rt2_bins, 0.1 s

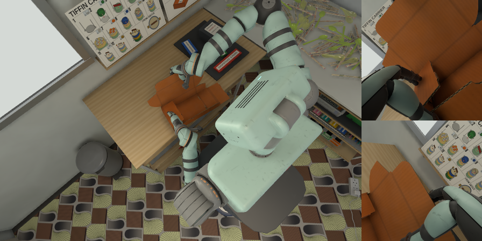R 485 -62 1000, 1 0 -100, 99 16 1, 73, tips 13 -4 105, 18 82 105, 3 82 105. L 406 58 829, 37 -10 -92, -92 8 -38, 81, tips 13 8 104, 17 -88 105, 3 -86 105. Base. Camera 67 208 1764, 32 -17 -93, -66 -75 -9

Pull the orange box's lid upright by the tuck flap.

0 117 130 129 128 128 128 23 128 128 128 128 128 128 128 128 128 128 128 128 128 128 128 8 128 128 128 128 128 128 128 128 128 128 128 128
